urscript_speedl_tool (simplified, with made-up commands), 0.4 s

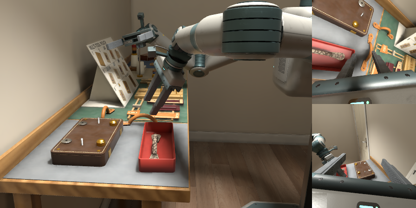R -122 116 1198, -35 7 -93, -90 26 36, 128. L -17 301 989, -41 85 34, -32 -48 82, 56. Base. Camera 398, 0 29 96, 100 0 0

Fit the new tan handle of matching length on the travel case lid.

right: speedl(in_tool([0.000, 0.000, 0.000, 0.00, 0.00, 0.00]), a=5)
right: rq_move(0)
left: speedl(in_tool([-0.005, 0.024, 0.061, -0.15, -0.11, 0.44]), a=5)
left: rq_move(142)
set_base([0.000, 0.000, 0.000])
